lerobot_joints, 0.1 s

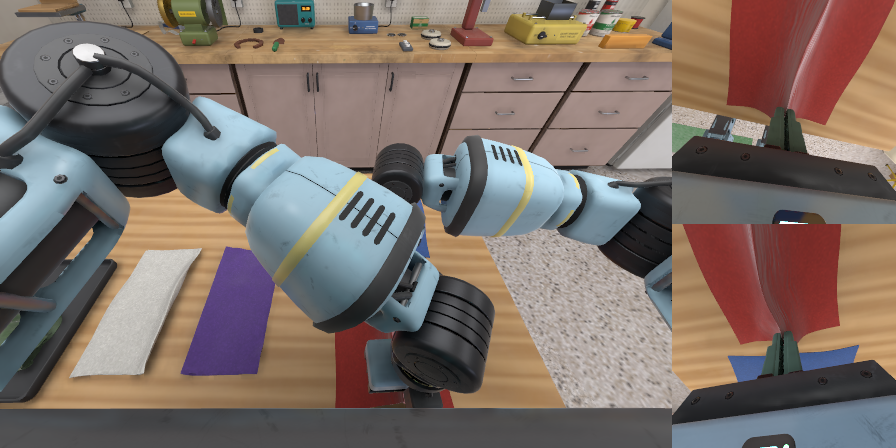R joints 103 27 -87 104 81 -91 -106, 455 -88 921, 0 -1 -100, -5 100 -1, 3. L joints 127 -11 -109 114 96 -64 123, 246 -93 921, -1 -1 -100, 5 -100 1, 3. Torso joints 445. Base. Head 0 49. Camera 170 0 1356, 66 0 -75, 0 -100 0
{"right_j1.pos": 102.6, "right_j2.pos": 27.3, "right_j3.pos": -87.4, "right_j4.pos": 104.4, "right_j5.pos": 81.3, "right_j6.pos": -91.2, "right_j7.pos": -105.8, "right_grip.pos": 3, "left_j1.pos": 127.5, "left_j2.pos": -10.5, "left_j3.pos": -108.5, "left_j4.pos": 113.9, "left_j5.pos": 96.3, "left_j6.pos": -64.2, "left_j7.pos": 123.3, "left_grip.pos": 3, "t1.pos": 445.0, "forward.pos": 0.0, "left.pos": 0.0, "turn_left.pos": 0.0, "pan.pos": -0.1, "tilt.pos": 48.6}

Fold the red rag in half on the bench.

{"right_j1.pos": 105.4, "right_j2.pos": 27.2, "right_j3.pos": -85.2, "right_j4.pos": 103.9, "right_j5.pos": 84.6, "right_j6.pos": -93.9, "right_j7.pos": -106.1, "right_grip.pos": 5, "left_j1.pos": 130.6, "left_j2.pos": -8.8, "left_j3.pos": -105.0, "left_j4.pos": 114.0, "left_j5.pos": 100.9, "left_j6.pos": -66.3, "left_j7.pos": 120.5, "left_grip.pos": 5, "t1.pos": 445.3, "forward.pos": 0.0, "left.pos": 0.0, "turn_left.pos": 0.0, "pan.pos": 0.0, "tilt.pos": 48.6}
